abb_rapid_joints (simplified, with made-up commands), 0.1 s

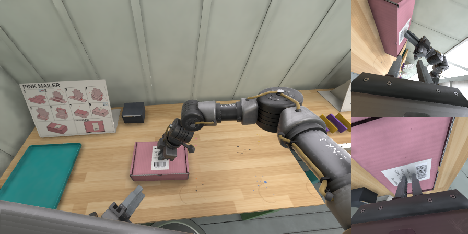R joints 79 -1 -106 93 -50 -8 78, 411 118 97, -8 41 -91, -98 -18 0, 13. L joints -11 45 -97 139 70 3 -94, 236 151 154, 89 -42 -18, 21 3 98, 40. Torso joints 817. Base. Head 8 49. Camera 126 11 709, 65 9 -76, 14 -99 0
T_ROB_R: MoveAbsJ [78.5,-0.7,-105.5,92.6,-50.1,-7.9,78.4], v10, fine, tool0;
T_ROB_R: g_MoveTo 12.7;
T_ROB_L: MoveAbsJ [-11.4,44.7,-97.3,138.9,69.9,3.3,-93.8], v10, fine, tool0;
T_ROB_L: g_MoveTo 39.8;
Set_torso [816.9];
Set_base [0.0,0.0,0.0];
Set_head [7.9,49.4];

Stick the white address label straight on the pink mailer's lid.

T_ROB_R: MoveAbsJ [78.2,-0.7,-105.6,92.2,-50.0,-7.9,78.0], v40, fine, tool0;
T_ROB_L: MoveAbsJ [-11.6,44.8,-97.4,138.6,69.9,3.9,-93.5], v20, fine, tool0;
